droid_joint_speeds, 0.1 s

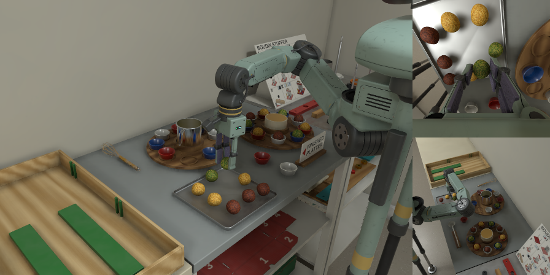R joints 36 107 -76 130 -68 89 20, 514 191 910, 0 1 -100, 97 -22 0, 35. Torso joints 613. Base. Camera -85 892 1445, 62 -64 -45, -71 -71 2

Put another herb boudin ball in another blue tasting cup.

[0.24, -0.10, -0.07, -0.42, -0.13, 0.16, -0.65, 0.72, 0.000, 0.000, 0.000, 0.00]
